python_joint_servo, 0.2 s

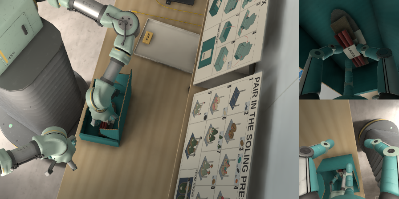R joints 113 41 -125 113 -103 76 65, 456 -216 131, 0 2 -100, -93 37 0, 74, tips 0 -45 147, 39 23 147, -39 23 146. L joints 88 12 -107 96 -119 87 82, 461 5 41, 0 0 -100, 93 37 0, 33, tips 0 27 146, 19 -13 145, -20 -13 145. Torso joints 339. Base. Camera 842 -336 1593, -16 31 -94, 84 54 4
right.servo_j([1.966, 0.718, -2.182, 1.979, -1.796, 1.333, 1.140])
right.gripper.move(0.074)
right.move_thumb(0.000, -0.045, 0.147)
right.move_index(0.039, 0.023, 0.147)
right.move_middle(-0.039, 0.023, 0.146)
left.servo_j([1.540, 0.215, -1.869, 1.682, -2.083, 1.513, 1.426])
left.gripper.move(0.033)
left.move_thumb(0.000, 0.027, 0.146)
left.move_index(0.019, -0.013, 0.145)
left.move_middle(-0.020, -0.013, 0.145)
torso.move(0.339)
base.move(0.000, 0.000, 0.000)

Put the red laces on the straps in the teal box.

right.move_index(0.040, 0.023, 0.146)
left.servo_j([1.540, 0.215, -1.869, 1.683, -2.083, 1.514, 1.427])
left.gripper.move(0.019)
left.move_thumb(0.000, 0.021, 0.144)
left.move_index(0.015, -0.009, 0.143)
left.move_middle(-0.015, -0.009, 0.143)
